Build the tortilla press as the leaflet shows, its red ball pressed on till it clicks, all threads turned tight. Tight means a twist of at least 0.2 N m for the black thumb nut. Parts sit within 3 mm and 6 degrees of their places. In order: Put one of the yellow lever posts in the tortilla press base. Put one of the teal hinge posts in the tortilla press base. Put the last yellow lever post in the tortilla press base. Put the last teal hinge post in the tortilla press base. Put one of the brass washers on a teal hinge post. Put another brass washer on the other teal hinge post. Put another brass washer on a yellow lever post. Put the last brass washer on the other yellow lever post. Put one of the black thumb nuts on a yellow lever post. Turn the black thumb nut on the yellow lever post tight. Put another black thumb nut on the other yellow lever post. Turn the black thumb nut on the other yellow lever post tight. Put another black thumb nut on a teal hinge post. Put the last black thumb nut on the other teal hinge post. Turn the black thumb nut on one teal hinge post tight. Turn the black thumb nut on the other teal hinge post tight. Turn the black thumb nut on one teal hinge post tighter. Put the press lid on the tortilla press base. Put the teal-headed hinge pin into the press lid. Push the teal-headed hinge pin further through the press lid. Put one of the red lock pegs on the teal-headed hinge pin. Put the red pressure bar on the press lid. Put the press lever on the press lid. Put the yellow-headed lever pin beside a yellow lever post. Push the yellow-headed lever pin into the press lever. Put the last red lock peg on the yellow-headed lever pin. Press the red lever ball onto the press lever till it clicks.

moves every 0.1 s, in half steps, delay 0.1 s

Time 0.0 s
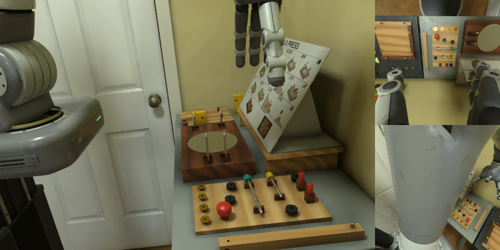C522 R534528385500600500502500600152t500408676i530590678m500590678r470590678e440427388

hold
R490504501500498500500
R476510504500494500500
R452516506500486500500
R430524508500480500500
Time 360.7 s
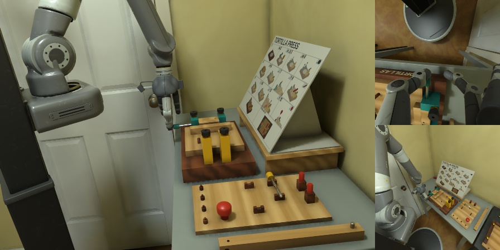C522 R476596504498599488497512599029t500473676i530625657m500525678r470624657e440438494

R540500503
R534500501
R524500500
R516498501
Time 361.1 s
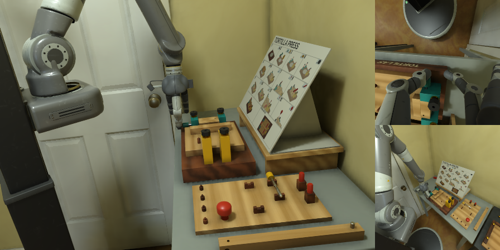C522 R484596504498599488497512599029t500473676i530625657m500525678r470624657e443440494

R508500501
R502500500
R496500500
R492500501
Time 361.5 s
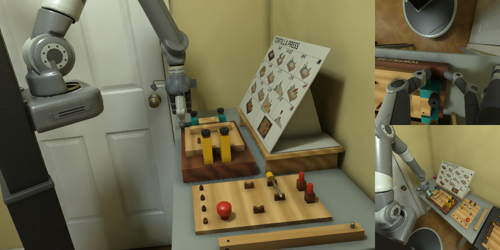C522 R485596504498599488497512599030t500472676i530625657m500525678r470624657e443440494

hold
hold
hold
hold
hold
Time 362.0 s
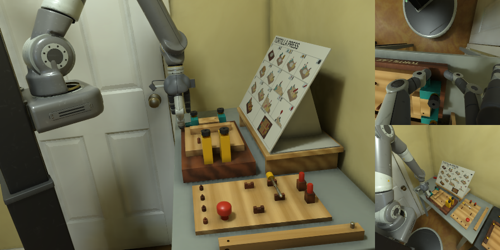C522 R484596504498599488497512599030t500472676i530625657m500525678r470624657e443440494

R498500500
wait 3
R500482498m500499500
R500460498
R500434500
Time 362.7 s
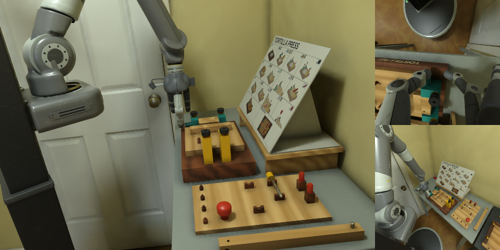C522 R484593504499599488497512599029t500472676i530625657m500525678r470624657e442439493

R500418498
R501422482500504500500
R501440458500508500500
R506482423500514500500
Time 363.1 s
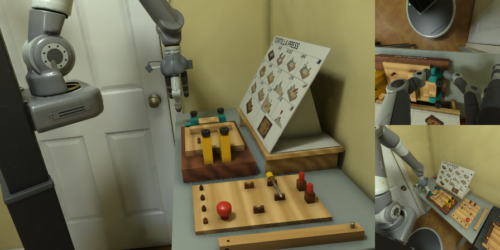C522 R484576500499599489500511599029t500472676i530625657m500525678r470624657e429430481

R509516395502522498500
R514514380502528498500
R520490378502532496500
R524472382502534496500
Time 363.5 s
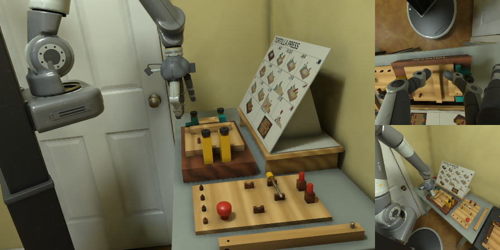C522 R487577475499600491520509598029t500472676i530625657m500525678r470625657e429428473

R526464383504536496500
R529462385504538496500
R529460385502538498500
R529460385502536498500
